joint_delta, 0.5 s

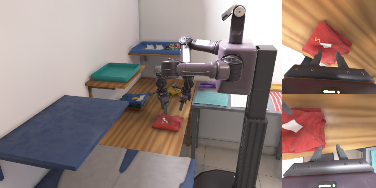R joints 97 17 -121 121 -74 -20 12, 358 -103 870, 22 -17 -96, 0 -99 17, 48. L joints 92 16 -109 89 -68 9 14, 457 13 890, -9 -10 -99, 51 -86 4, 48. Torso joints 759. Base. Camera 155 1448 1624, 28 -88 -39, -95 -30 -3

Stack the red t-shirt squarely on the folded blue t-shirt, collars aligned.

L501399480362529575304500 B500500500
